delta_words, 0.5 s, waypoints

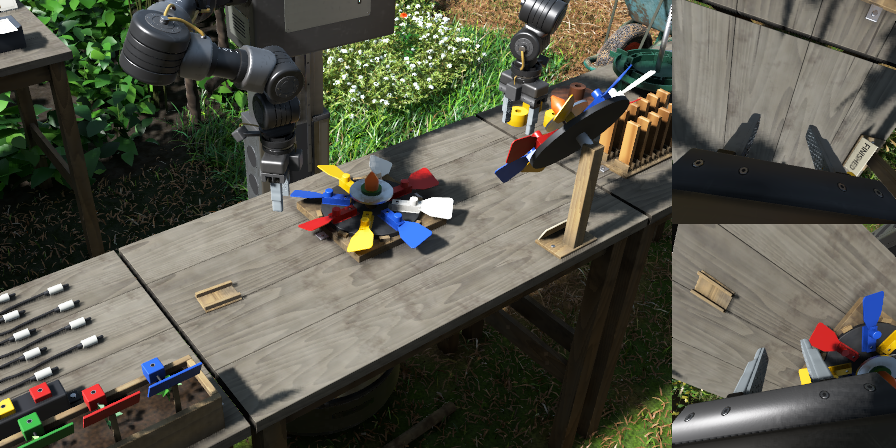R -113 953 1388, 0 100 1, 18 -1 98, 47. L 439 974 1734, 0 100 0, 61 -1 -79, 64. Base. Camera 1119, 0 59 81, 100 0 0

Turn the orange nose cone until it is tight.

R left 91 up 2 near 77 tipaway 0 L right 0 B500500500
